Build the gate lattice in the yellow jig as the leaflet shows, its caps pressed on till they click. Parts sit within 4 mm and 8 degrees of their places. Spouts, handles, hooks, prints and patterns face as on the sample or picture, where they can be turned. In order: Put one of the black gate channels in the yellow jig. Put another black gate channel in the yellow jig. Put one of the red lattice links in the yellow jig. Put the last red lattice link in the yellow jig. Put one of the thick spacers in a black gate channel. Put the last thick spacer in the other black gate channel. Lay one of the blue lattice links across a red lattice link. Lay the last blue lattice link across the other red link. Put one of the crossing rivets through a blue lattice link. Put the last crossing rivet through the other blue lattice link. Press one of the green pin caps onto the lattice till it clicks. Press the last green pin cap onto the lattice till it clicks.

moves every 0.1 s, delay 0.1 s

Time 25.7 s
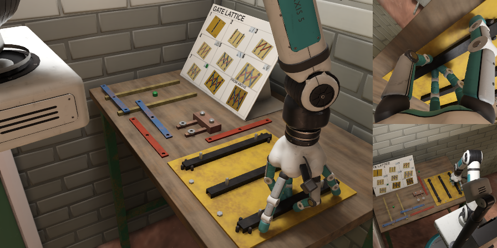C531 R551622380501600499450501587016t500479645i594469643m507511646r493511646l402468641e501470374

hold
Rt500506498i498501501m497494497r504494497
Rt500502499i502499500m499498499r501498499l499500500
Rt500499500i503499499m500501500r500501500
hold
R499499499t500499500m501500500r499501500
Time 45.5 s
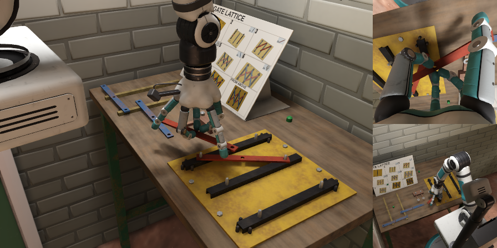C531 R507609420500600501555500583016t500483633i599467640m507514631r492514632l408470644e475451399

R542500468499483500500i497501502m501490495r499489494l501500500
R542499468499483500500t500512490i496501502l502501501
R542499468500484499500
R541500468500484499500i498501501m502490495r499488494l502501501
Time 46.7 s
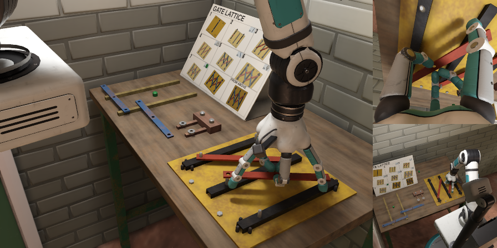C531 R545615391500600500505500600016t500483633i591471644m508513631r492513632l410471645e496464380

hold
hold
R499499500
R499499501
hold
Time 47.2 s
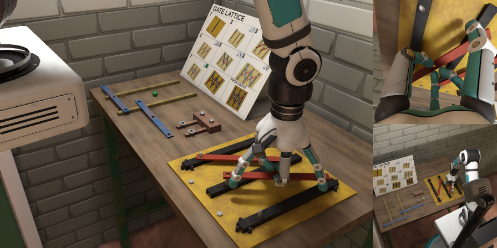C531 R545615391500600500505500600017t500482634i589471645m510512632r490512632l410471645e496464380

Rt500514488i500500501m501491496
hold
hold
Ri506498496l493498496
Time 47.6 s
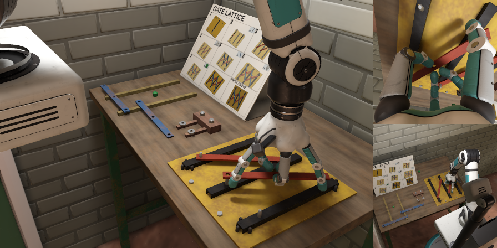C531 R545615392500600500505500600017t500482633i590471645m510512632r490512632l410471645e496464380

Ri507498496l491497495
Ri508498495l491497495
Ri509497494l492497495
Ri508498495l494498495
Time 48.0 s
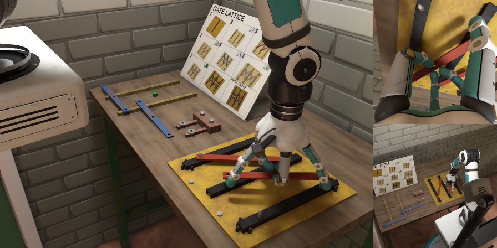C531 R545615392500600500505500600017t500482633i596469642m510512632r490512632l403469641e496464380

Ri508497494l494498496
Ri507498494l494498495
Ri506498495m501491495l493498494
hold
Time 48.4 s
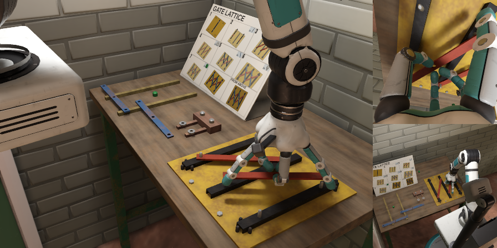C531 R545615392500600500505500600017t500482633i605466635m510512632r490512632l395466635e496464380

hold
R499500500500499502500
R499503500500499504500
R500505500
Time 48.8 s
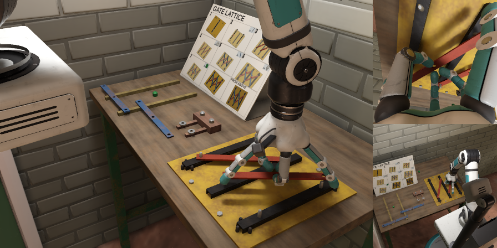C531 R545615392499600500505500600017t500482633i608465632m510512632r490512632l391465632e496464380

R500507500
R499508500
R499508499
R499506499
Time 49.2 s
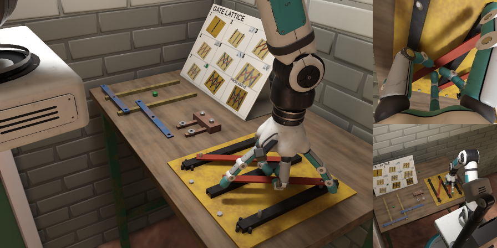C531 R545619392496600500504500600017t500482633i608465632m510512632r490512632l391465631e498467380

R499505499
R499502500
hold
hold
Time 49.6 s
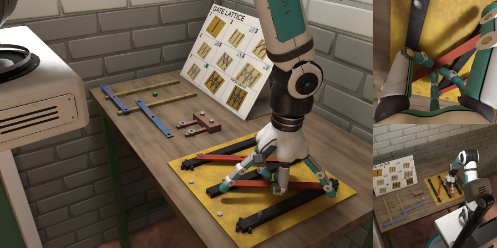C531 R545621392496600500504500600017t500482633i608465632m510512632r490512632l391465631e500469381

R499499499499500501500
hold
R500499500500500500500
hold
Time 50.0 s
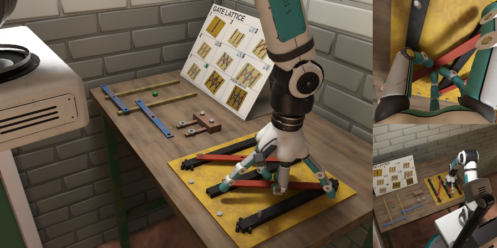C531 R545621392496600499504501600017t500482633i608465632m510512632r490512632l391465631e500469381

Rt500511491i502499498m499494496r499492496l498499498
R499500499t500504497i501500499m500498499r500497499l499500499
Rt500499500i499500500m501500500r500501500l501500500
Ri499500501m501501500l501500501
Rt500498500r499501500
Rm501502500r499502500
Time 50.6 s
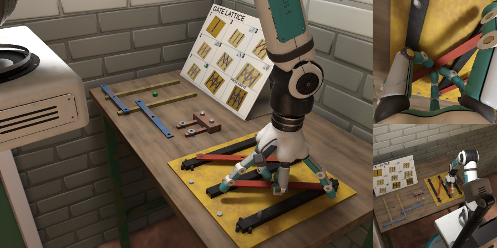C531 R545622392496600499505501600019t500481633i609464632m511513632r490513632l391464631e500469381

Rt500496500m502503500r497503500
Rt500496500i501500499m503505500r496505500l499500499
Ri503499498l498500499
Rt500499499l497499498
R499494500i503499498r500502500
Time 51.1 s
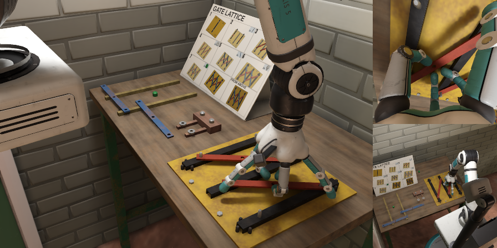C531 R545622392496600499505501600029t500477633i611464631m513517632r486517632l389464630e500469381

R499487500
R495478505500499500500m500501501r500501500
R489472513
R481475524500497499500
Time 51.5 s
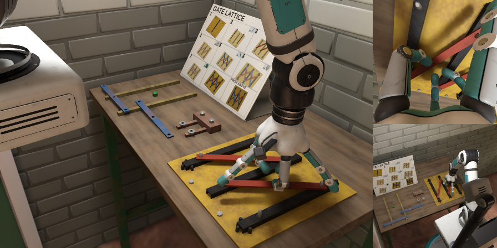C531 R544615393496600499504501600030t500477632i613463629m514518632r486519632l388463629e495463382

R473484533500496499500
R469492538501495500500
R469497539501495500500
R469499539500495499500
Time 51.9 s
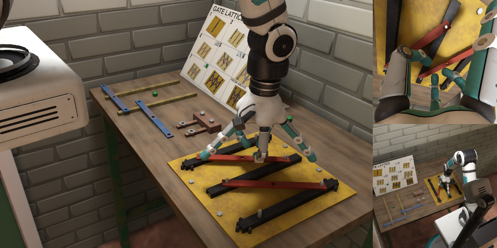C531 R532609408497600499498500600031t500477632i613463629m514519633r486519632l388463629e487457390

R468499539500495499500
R468499539501495500500
R468499539501495500500
R469500539501495499500
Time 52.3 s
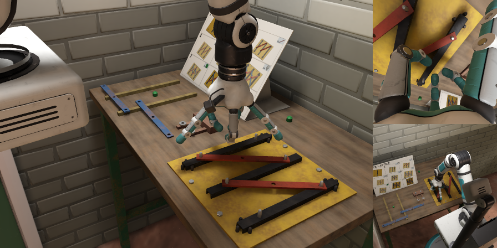C531 R520609423498600499491501600031t500477632i613463629m514519633r486519632l388463629e481456398

R469501539501494499500
R470505537501494500500
R472512535501495500500
R479518525501497500500
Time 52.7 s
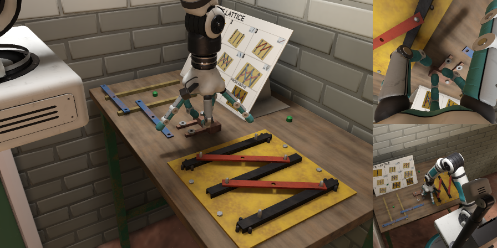C531 R506611443500600499482501598031t500477632i613463629m514519633r486519632l388463629e473458412

R489521512
R497516503
hold
R500500499
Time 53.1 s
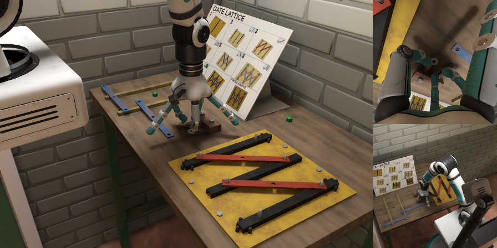C531 R501619448500600500480500598031t500477632i613463629m514519633r486519632l388463629e474463417

hold
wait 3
R500499498
hold
R500499498
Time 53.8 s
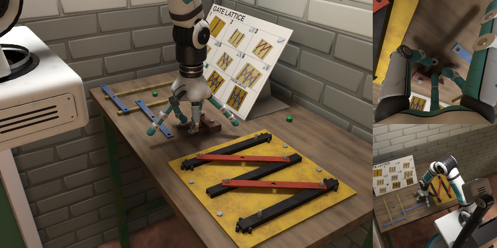C531 R501619448500600500480500598031t500477632i613463629m514519633r486519632l388463629e474463417

hold
hold
R500506499
R500513499
R500513498
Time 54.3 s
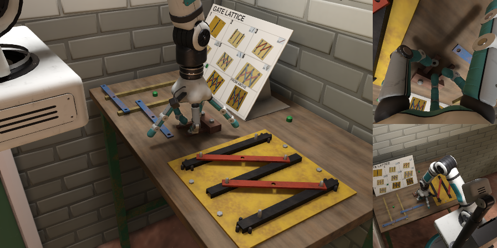C531 R501622448500600500480500598031t500477632i613463629m514519633r486519632l388463629e475465418

R500508499
R500504499
hold
hold
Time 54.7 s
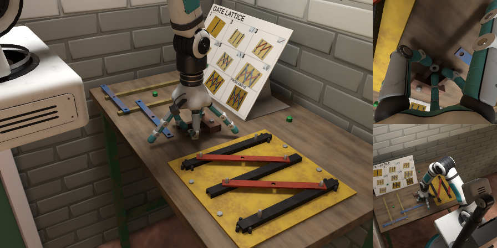C531 R501624448500600500480500598031t500477632i613463629m514519633r486519632l388463629e476467419

hold
Rt500503500m498497500r502497500
Rt500505500m497496500r503496500
hold
Rt500504500m497496499r503496500
Rt500504500m497496499r503496500
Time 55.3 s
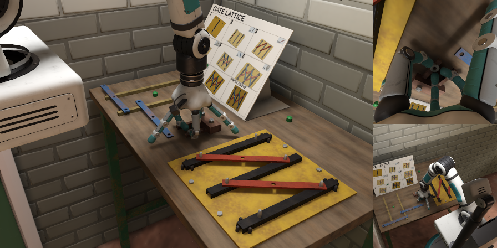C531 R502624448500600500480500598021t500482632i613463629m511515633r489515632l388463629e476467419

Rt500504500m497496500r503496500
Rt500505500m497496500r503496500
Rt500500501m497496500r500499500
Rt500501498m499499498r501499498l500500501
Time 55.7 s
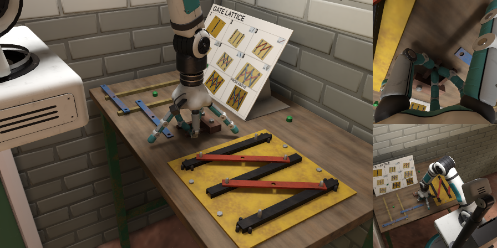C531 R502624448500600500480500598014t500485633i613463629m509512633r491512633l388463629e476467419

Rt500503497i498501502m498498497r502497497l503501503
R500497499i496502504r502498498l505502504
R500492499t500504498i495502505l506502505
R501484498t500505497i494502505m498497498r502497498l506502505
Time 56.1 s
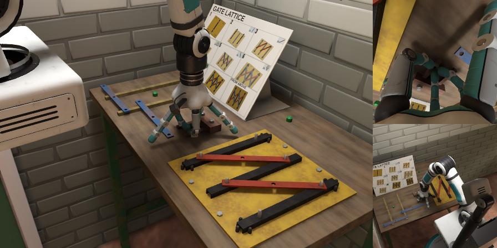C531 R502623448500600500480500598014t500485632i611464631m508512632r491512632l391465632e476467419

R503475498i494502505r503496498l506502505
R512471495500501500500t500505496i495502504m497496497r503496497l506502505
R527473491500505500500i494502505r503495497l506502504
R539480487500508500500i494502504l506502504
